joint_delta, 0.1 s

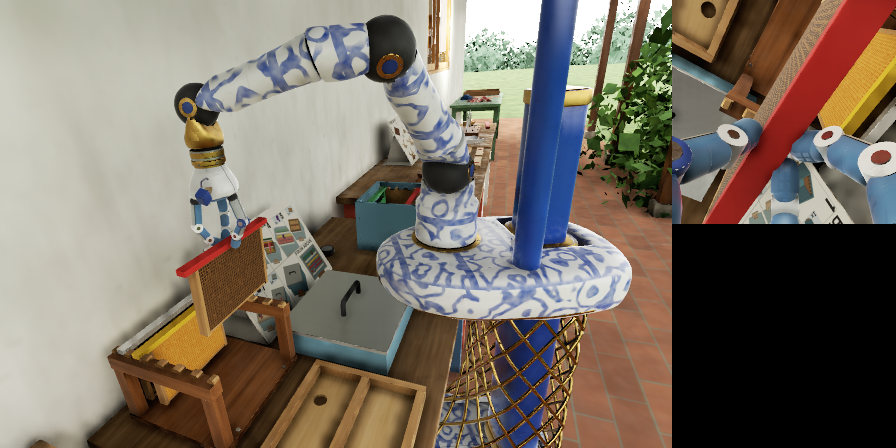R joints -55 40 -60 87 36 74 15, 538 144 358, 1 1 -100, 91 -41 0, 16, tips 0 -23 148, 10 7 144, -11 7 144. Torso joints 595. Base. Camera 310 818 649, 1 -92 -38, -100 2 -8

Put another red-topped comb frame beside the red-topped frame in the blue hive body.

R485452464589476467447485t500516492i501491498m499491498 B500500500
